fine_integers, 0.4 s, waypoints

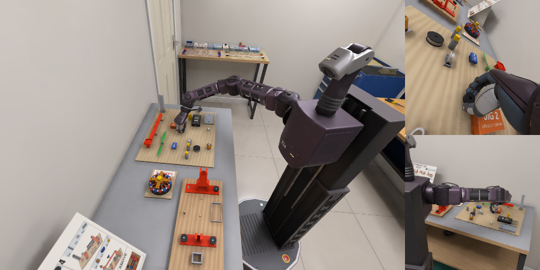R 502 -434 874, 0 1 -100, 70 72 0, 19, tips 12 22 105, 21 53 106, 6 54 105, -8 34 51, -17 33 46. Base. Camera 575 438 1614, -17 -73 -66, -98 19 4
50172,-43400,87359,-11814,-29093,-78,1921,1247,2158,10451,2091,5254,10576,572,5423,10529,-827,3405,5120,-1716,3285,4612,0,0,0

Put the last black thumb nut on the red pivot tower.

50182,-42695,88653,-11760,-29151,-15,403,1340,3258,10144,1891,4554,10376,514,4981,10364,-824,3400,4865,-1720,3284,4460,15,14,1
